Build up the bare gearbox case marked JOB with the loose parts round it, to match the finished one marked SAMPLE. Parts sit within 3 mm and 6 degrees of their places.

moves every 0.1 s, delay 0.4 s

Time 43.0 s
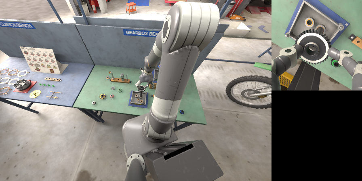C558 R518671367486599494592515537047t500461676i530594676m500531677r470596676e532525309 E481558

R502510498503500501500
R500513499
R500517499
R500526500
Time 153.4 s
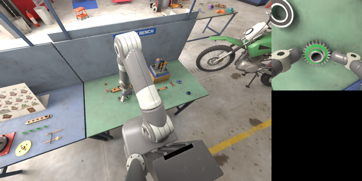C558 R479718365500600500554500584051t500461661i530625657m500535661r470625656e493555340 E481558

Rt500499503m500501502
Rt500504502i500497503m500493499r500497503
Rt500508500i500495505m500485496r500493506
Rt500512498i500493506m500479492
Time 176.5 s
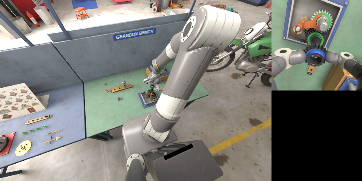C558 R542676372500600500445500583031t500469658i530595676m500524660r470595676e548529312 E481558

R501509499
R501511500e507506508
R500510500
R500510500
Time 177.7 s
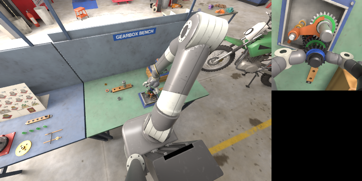C558 R542690371500600500444500583031t500469658i530595676m500524660r470595676e551535322 E481558

R500500500t500506497m500490496
R500499500t500500501m500499500
R500499500t500498500m500501500
R500497500t500497500m500502500
R501490500t500496500m500503500
R504484500500501500500t500494501i500509496m500509500r500508496
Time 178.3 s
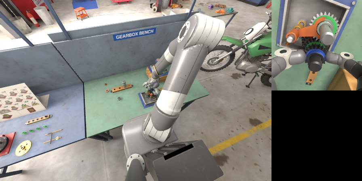C558 R542691372500600500444500583032t500469657i530595676m500524660r470595676e551536323 E481558

R512482503500503500500t500492509i500517491m500518513r500519490
R522485506500505500500t500481517i500517490m500522517r500520488
R535494511499507501500t500485515i500516489r500516489
R545502514499509501500i500515489m500508506r500511491
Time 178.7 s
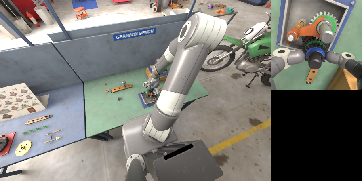C558 R542688372500600500444500583038t500466658i530595676m500527660r470595676e551533320 E481558

R549505515500510500500m500502502r500512490
R550506514500510499500t500499501i500507494r500510491
R549506514500510499500t500502499r500505496
R550506515500511500500t500501500
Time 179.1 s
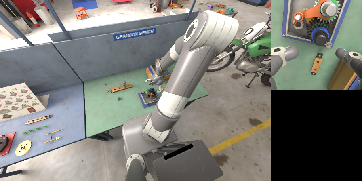C558 R555683375499600500452500588078t500449673i530615665m500550677r470614666e558534318 E481558

R550506515501511500500r500501499e525517505
R550506514501511499500e524517505
R549506514500510499500i500501500
R550506515500510499500
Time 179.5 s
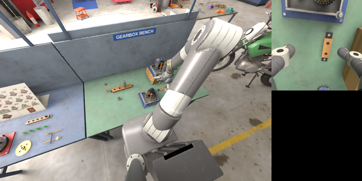C558 R576685382499600500466500594082t500446676i530623658m500551678r470624657e567541321 E481558

R550507515501511499500
R549508516501511499500
R544511521500510500500
R539515528500510500500
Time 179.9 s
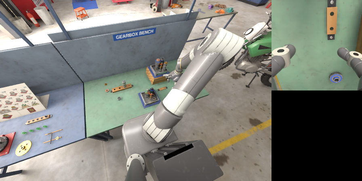C558 R599688388499600499482500598081t500447676i530625656m500551678r470625657e577549324 E481558

R532518536501510499500
R527519540501510499500
R523518540501509499500
R521517538501508499500
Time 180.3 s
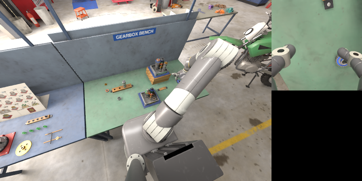C558 R619693396499600499499501600081t500447676i530625657m500551678r470625657e585563331 E481558

R516513530501507499500
R511509520501505499500
R505504511
hold
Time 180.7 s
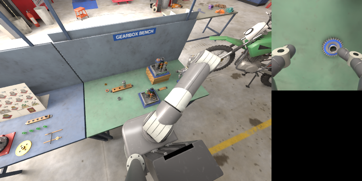C558 R631701413499600499514501599081t500447676i530625657m500551678r470625657e588584342 E481558

hold
hold
R500507500500501499500t500505499m500495499
R501516499500503499500
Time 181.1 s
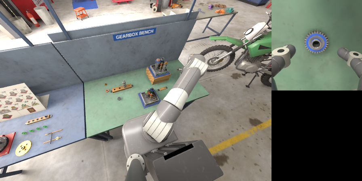C558 R635704420499600499520501598081t500447676i530625657m500551678r470625657e588593345 E481558

R501522499500503500500m500495499
R501522500501503500500t500505496m500493493
R500522499501503499500t500506493m500494493
R500519499500502499500t500505493m500495493
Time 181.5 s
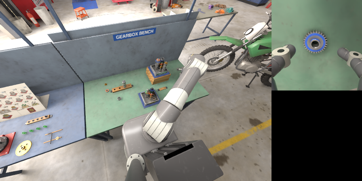C558 R636706420500600500521500598077t500448676i530625657m500549677r470625657e588595346 E481558

R500514499500501500500t500505492m500496492
R500512500t500505493m500496493
R500512500m500496493
R500511502t500505496m500496495
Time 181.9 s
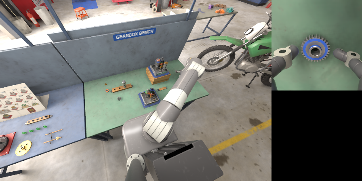C558 R636716420501600500525500597062t500455671i530625657m500541671r470625657e588601347 E481558

R500511502t500503497m500501501
R500512501t500503497
R500512501t500503504i500499501m500495498r500499501
R500512500t500508505i500496504m500486495r500494505
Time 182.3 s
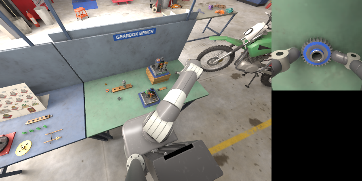C558 R636718420500600499526501597053t500459662i530625657m500536662r470625657e588604348 E481558

Rt500514503i500492506m500479492r500493506
Rt500515501i500492507m500477490r500492506
Rt500515499i500492506m500475488r500492506
Rt500517493i500492506m500475488r500492506
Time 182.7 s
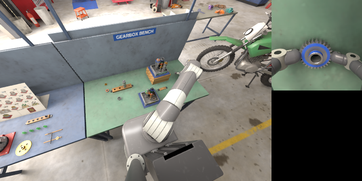C558 R637720421501600500526500597050t500461658i530625657m500534661r470624657e589604348 E481558

Ri500491507m500475489r500492505
Ri500493505r500492505
Rr500492505
R499508499
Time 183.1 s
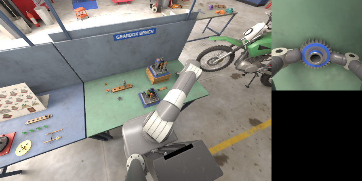C558 R637719421500600500526500597047t500462660i530617664m500532660r470617663e589604348 E481558

R499505499t500516496i500492505r500492505
R498501498
R498497497i500492505r500492505
R497488495i500492505r500492505
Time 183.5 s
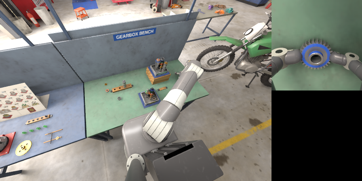C558 R637720421501600502526497597046t500463658i530615665m500532660r470613665e589603347 E481558

R495479492i500492505r500492505
R490475484499501500500i500492505r500492504e501464491
R483476474t500516494i500493504r500492504e500453485
R476478466499501500500r500493504e496449482
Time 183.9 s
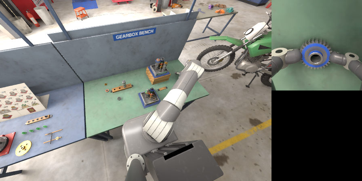C558 R636718420501600502526498597047t500462659i530610668m500532660r470609668e589600346 E481558

R472480461e492449481
R470482459499501501500
R469482461499502501500
R464483468
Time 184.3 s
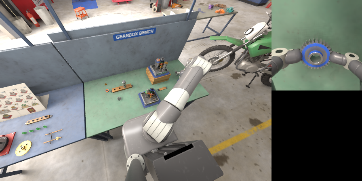C558 R630709412501600501527499596047t500462659i530600674m500532660r470599674e588580340 E481558

R458482476499501500500
R453482482499501500500
R452483485499501501500
R452483486499501501500
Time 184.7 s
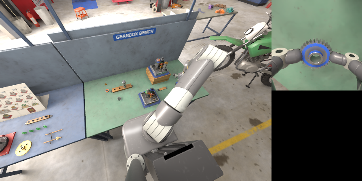C558 R617701394501600501529499596047t500462659i530599675m500532660r470596676e581560332 E481558

R452483486499502501500
R452483486
R451483486
R452482486499501500500
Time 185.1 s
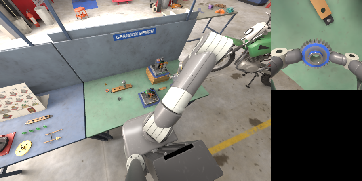C558 R597694386501600501531499595047t500462659i530599675m500532660r470596676e569547327 E481558

R452483486e475481485
R452483486500501501500
R453484486500502501500t500517493i500499500m500476490r500499500
R451486486
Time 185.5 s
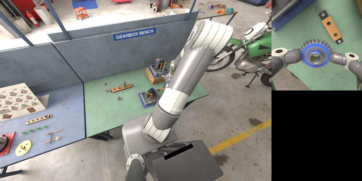C558 R575686380501600501532499595047t500462659i530599675m500532660r470596676e556537322 E481558

R450490486499501501500i500498500
R454493487i500497501
R460495489499501500500
R470498491
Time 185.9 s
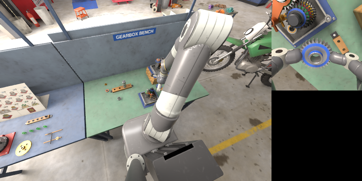C558 R554679374501600501535499594047t500462659i530598675m500532660r470595676e545529315 E481558

R481499494
R491499497500500501500
hold
hold
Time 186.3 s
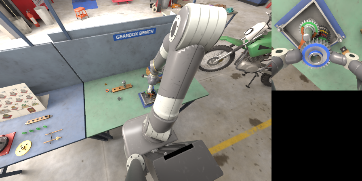C558 R535676369501600500536499593047t500463659i530596676m500532660r470594676e536526311 E481558

R501504500499500501500
R501508500498500501500
R501509501498500501500
R501509501
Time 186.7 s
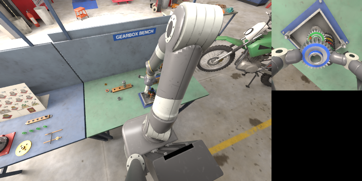C558 R531676368501600500536499593047t500463659i530595676m500532660r470594676e536526311 E481558

R500512499
R500515499
R500519500
R500519500
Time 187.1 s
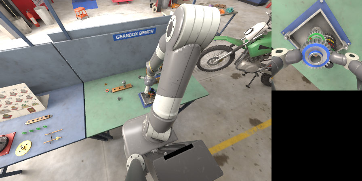C558 R531680368500600498536502593047t500463659i530595676m500532660r470594676e537528315 E481558

R500514500
R500508500
R500503500
hold
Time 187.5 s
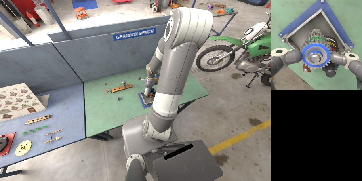C558 R531687368500600498536502593047t500463659i530595676m500532660r470594676e538532322 E481558

R500501500
hold
Rt500513495m500481494
Rt500504499m500493499
